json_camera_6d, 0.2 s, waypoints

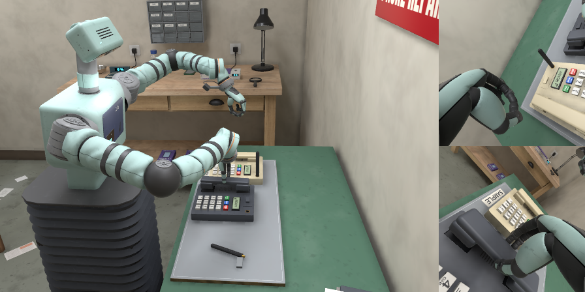R 20 110 1324, 2 91 41, 10 -41 91, 30, tips 14 18 104, 18 60 105, 3 60 105. L 70 -115 1493, 3 90 43, -86 -19 47, 0, tips 14 -34 90, 17 -43 91, 6 -37 57. Base. Camera 756, -3 -90 -43
{"right": {"position": [0.020, 0.110, 1.324], "rotation": [-0.995, -0.018, 0.100, 0.099, -0.407, 0.908], "gripper": 0.030, "thumb": [0.014, 0.018, 0.104], "index": [0.018, 0.060, 0.105], "middle": [0.003, 0.060, 0.105]}, "left": {"position": [0.070, -0.115, 1.493], "rotation": [-0.508, 0.385, -0.771, -0.861, -0.191, 0.471], "gripper": 0.000, "thumb": [0.014, -0.034, 0.090], "index": [0.017, -0.043, 0.091], "middle": [0.006, -0.037, 0.057]}, "base": [0.000, 0.000, 0.000]}

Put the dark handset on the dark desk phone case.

{"right": {"position": [0.020, 0.116, 1.326], "rotation": [-0.995, -0.018, 0.101, 0.099, -0.415, 0.905], "gripper": 0.016, "thumb": [0.016, 0.044, 0.095], "index": [0.018, 0.042, 0.100], "middle": [0.004, 0.052, 0.102]}, "left": {"position": [0.070, -0.115, 1.492], "rotation": [-0.508, 0.386, -0.770, -0.861, -0.191, 0.471], "gripper": 0.000, "thumb": [0.014, -0.035, 0.089], "index": [0.016, -0.041, 0.090], "middle": [0.006, -0.037, 0.057]}, "base": [0.000, 0.000, 0.000]}
